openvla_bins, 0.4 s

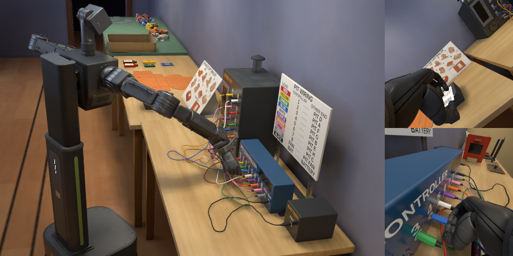R 213 203 1869, 41 71 57, 21 53 -82, 0, tips 13 32 90, 16 46 91, 5 38 53, -9 36 47, -18 35 43. L -453 -269 2506, 29 83 47, -93 36 -7, 13, tips 14 -21 90, 14 -58 91, 5 -36 62, -8 -34 56, -18 -33 50. Base. Camera 994, 5 -91 -42

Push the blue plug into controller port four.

129 129 126 99 129 122 1 128 128 128 128 128 128 128 128 128 128 128 128 128 128 128 128 128 128 128 128 128 43 128 128 128 128 128 128 128 128 128 128 128 128 128 128 128 128 128 128
